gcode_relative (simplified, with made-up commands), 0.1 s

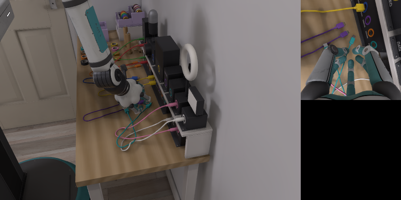R 593 -98 69, 44 42 -79, 47 -86 -19, 26, tips 0 -21 146, 19 -6 147, 13 17 147, -12 17 147, -20 -6 146. Base. Camera 470 -896 682, 16 78 -60, 97 -22 -2

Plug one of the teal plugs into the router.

G91 G1 X1.3 Y-0.2 Z-1.4 A0.0 B0.0 C2.3 S26.0
